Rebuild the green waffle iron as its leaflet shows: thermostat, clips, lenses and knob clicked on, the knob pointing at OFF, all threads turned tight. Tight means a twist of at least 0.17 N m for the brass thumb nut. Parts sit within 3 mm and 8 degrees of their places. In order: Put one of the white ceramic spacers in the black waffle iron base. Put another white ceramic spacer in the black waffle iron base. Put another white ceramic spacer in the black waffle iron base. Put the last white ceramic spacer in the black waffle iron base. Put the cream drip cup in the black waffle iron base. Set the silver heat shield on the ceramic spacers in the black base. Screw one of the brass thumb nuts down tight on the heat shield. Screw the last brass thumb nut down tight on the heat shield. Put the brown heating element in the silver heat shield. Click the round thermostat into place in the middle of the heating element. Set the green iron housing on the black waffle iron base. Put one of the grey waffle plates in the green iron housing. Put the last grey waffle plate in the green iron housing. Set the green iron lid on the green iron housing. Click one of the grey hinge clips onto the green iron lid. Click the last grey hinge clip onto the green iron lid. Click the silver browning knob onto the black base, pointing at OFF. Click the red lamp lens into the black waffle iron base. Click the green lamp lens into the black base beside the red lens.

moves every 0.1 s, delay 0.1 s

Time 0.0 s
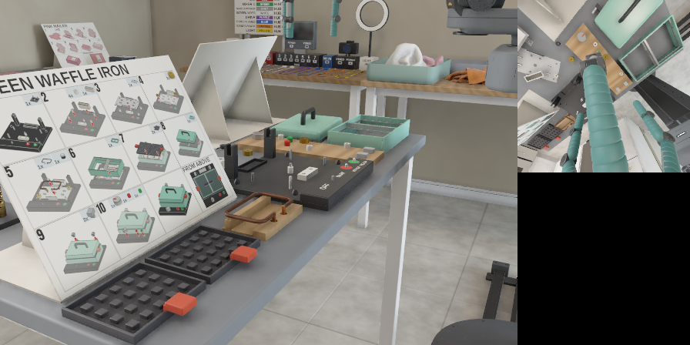C517 R526514569500600500549500587128e584430560

hold
B500503500
B500511500
B500523500
B500535500
B500545500
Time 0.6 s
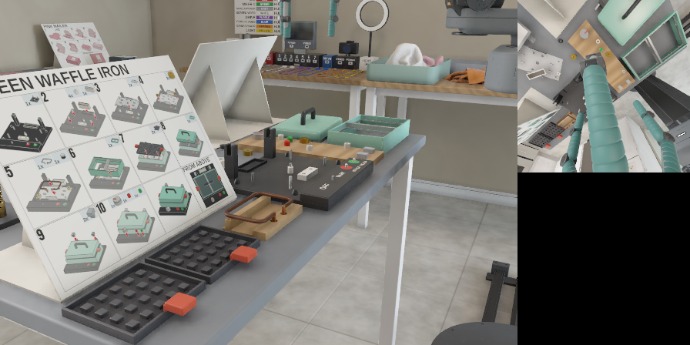C517 R523514564500600500549501587128e582430556

B500553499
B501559499
B501564500
B500566500
B500567499
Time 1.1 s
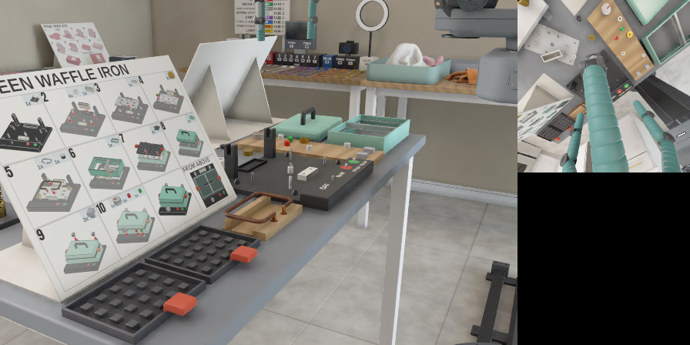C517 R508515537500600500549500587128e567430531

B500566499
B500562500
B500556500
B500549500
B500540499
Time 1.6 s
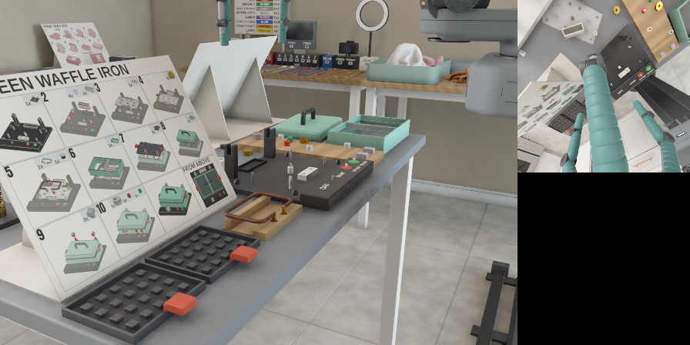C517 R491515507500600500550500587128e551430501

B500530500
B500519500
hold
hold
hold
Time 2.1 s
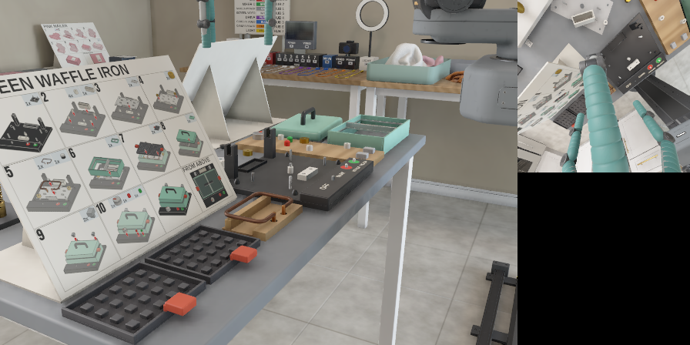C517 R486514497500600500550500587128e544430489

hold
hold
hold
hold
hold
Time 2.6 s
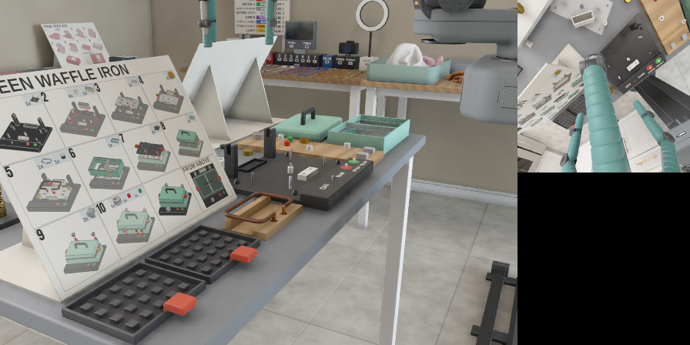C517 R486514498500600500550500587128e544430489

R499509508500500500460
R497519516500500500460
R495529526500500500460
R494535531500500500460
R494538533500500500460
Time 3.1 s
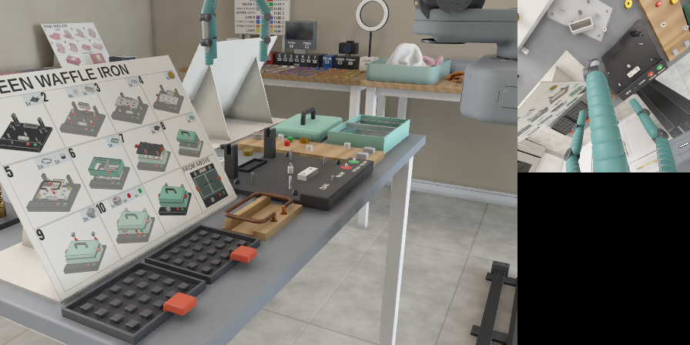C517 R485524506500600500550500587111e541432493

R494538534500500501460
R493538534500499501460
R493538535500499501460
R493538535500500501460
R494538534500500501461
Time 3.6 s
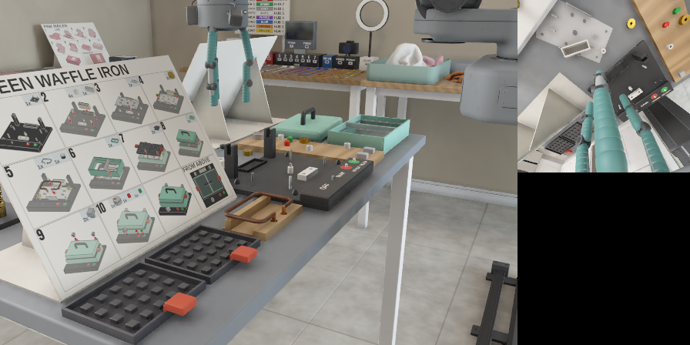C517 R482544524501600500549500587066e532442505

R494539532
R494539529
R495537522
R497534513
R498526505
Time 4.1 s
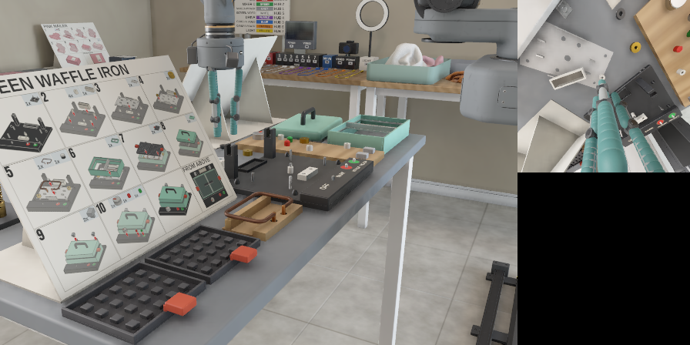C517 R480565538501600499549500587032e525457517

R499518501
R499509500
hold
R500500500
hold
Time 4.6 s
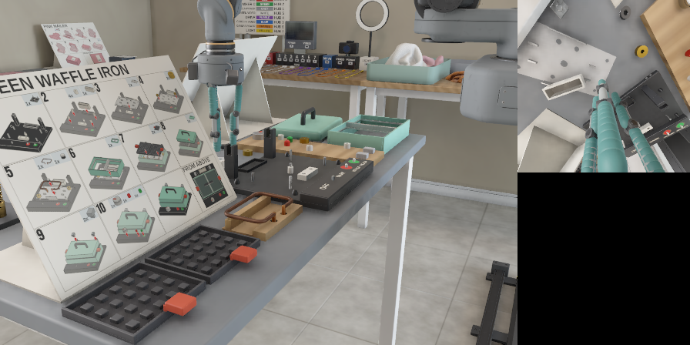C517 R480572539500600500549500587032e523463519

hold
hold
R500511501
R500521502
R500525502
R499521501
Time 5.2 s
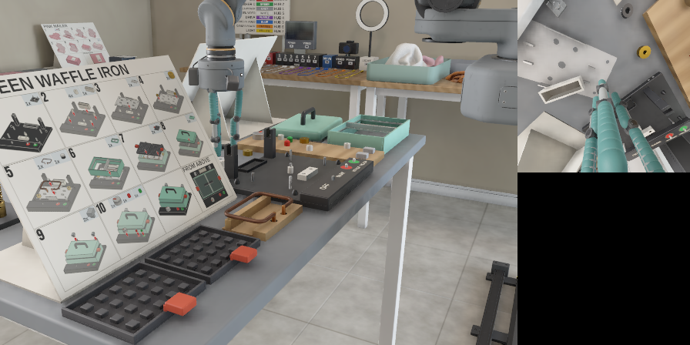C517 R480576539500600500549500587032e522466519

R500512500
hold
hold
R500500500500500500476
hold
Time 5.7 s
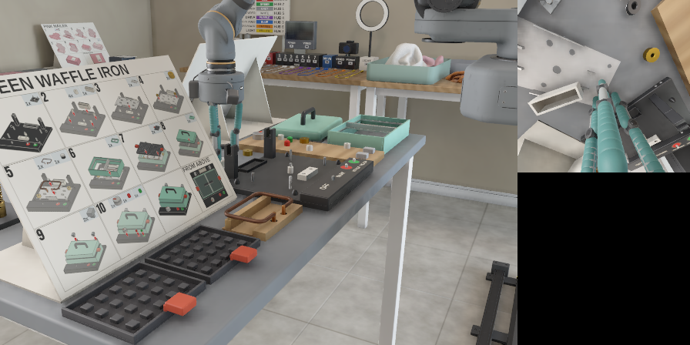C517 R480582540500600500549500587032e520470520

hold
hold
hold
hold
hold
